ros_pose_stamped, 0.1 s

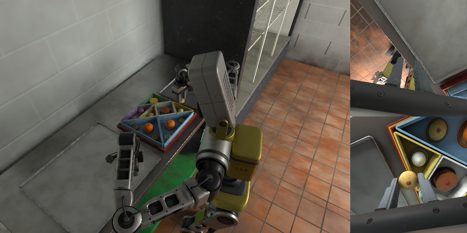R 318 -392 90, 0 -1 -100, 42 91 -1, 36. L 369 170 132, 0 0 -100, 43 -90 0, 22. Base. Camera 23 664 1031, 22 -68 -70, -96 -29 -1
right_pose: {position: {x: 0.3178, y: -0.3918, z: 0.0902}, orientation: {x: 0.213, y: 0.977, z: -0.003, w: 0.000}}
right_gripper: {position: 0.0364}
left_pose: {position: {x: 0.3692, y: 0.1701, z: 0.1315}, orientation: {x: 0.976, y: 0.218, z: -0.001, w: 0.001}}
left_gripper: {position: 0.0216}
base: {forward: 0.0000, left: 0.0000, turn_left: 0.000}

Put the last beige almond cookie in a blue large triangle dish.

right_pose: {position: {x: 0.3261, y: -0.3366, z: 0.0902}, orientation: {x: 0.170, y: 0.985, z: 0.001, w: 0.002}}
right_gripper: {position: 0.0352}
left_pose: {position: {x: 0.3692, y: 0.1702, z: 0.1315}, orientation: {x: 0.976, y: 0.218, z: -0.001, w: 0.001}}
